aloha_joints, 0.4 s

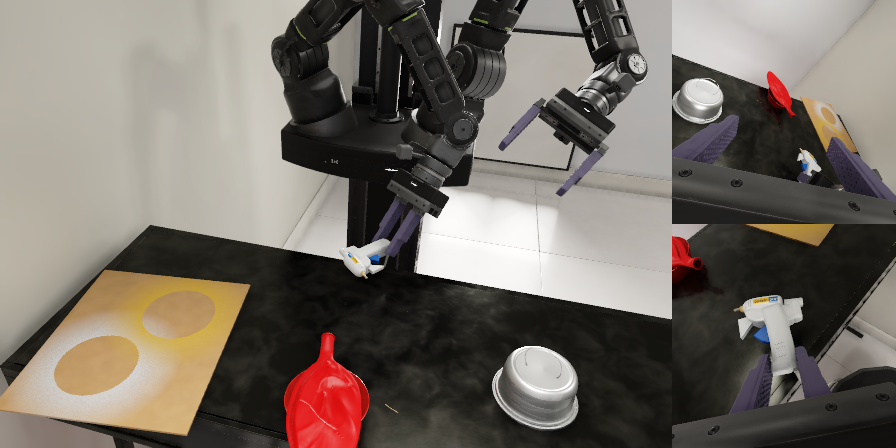R joints -59 58 0 106 122 -59 143, 395 90 67, 47 -38 -80, -63 -78 0, 30. L joints 40 -14 -18 138 60 62 72, 388 329 275, 75 -50 -43, -34 -85 41, 110. Torso joints 540. Camera 1265 221 673, -81 -22 -54, -27 96 2
[0.690, -0.246, -0.317, 2.412, 1.044, 1.081, 1.258, 1.00, -1.028, 1.016, -0.006, 1.855, 2.125, -1.025, 2.496, 0.27, 0.540]

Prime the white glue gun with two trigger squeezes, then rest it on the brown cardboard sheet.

[0.690, -0.246, -0.317, 2.412, 1.044, 1.081, 1.259, 1.00, -1.031, 1.012, -0.005, 1.855, 2.128, -1.033, 2.495, 0.00, 0.540]
